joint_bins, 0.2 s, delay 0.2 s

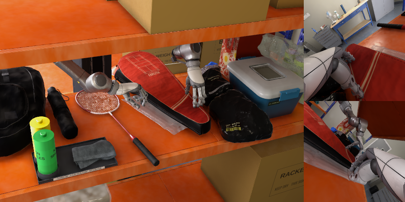R joints 94 87 -125 114 36 23 31, 609 -279 113, 35 33 -88, 29 85 43, 6, tips 17 39 134, 26 62 136, 7 62 135, -11 44 72. L joints 83 37 -82 99 55 -58 68, 705 -36 90, -2 -6 -100, -92 40 -1, 100, tips 9 7 134, 25 -109 135, 7 -110 135, -11 -110 131. Torso joints 689. Base. Camera 1612 -1269 1064, -57 61 -55, 70 71 5

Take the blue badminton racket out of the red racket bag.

128 128 128 128 128 128 128 16 128 128 128 128 128 128 128 128 128 128 128 128 129 122 128 128 125 124 133 247 128 128 128 128 128 128 128 128 128 128 128 128 128 128 128 128
